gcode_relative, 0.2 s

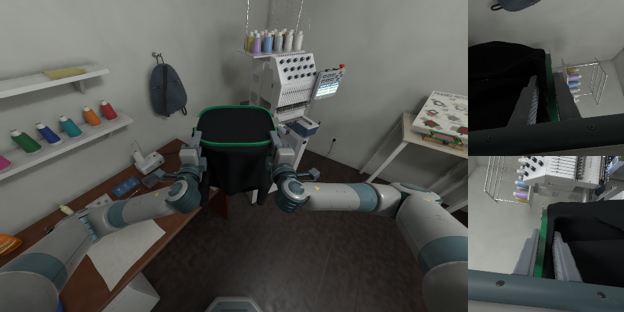R 635 -145 502, 100 1 0, 0 0 -100, 22. L 633 138 500, 100 1 0, 0 0 100, 25. Base. Head 0 43. Camera 141 4 868, 73 0 -69, 0 -100 0

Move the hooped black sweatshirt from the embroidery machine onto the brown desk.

T1 G91 G1 X-0.4 Y0.2 Z0.2 A0.0 B0.0 C0.0 S0.2
T2 G91 G1 X-0.4 Y0.2 Z0.2 A0.0 B0.0 C0.0 S0.0
M100 (base) -0.9 28.0 0.7
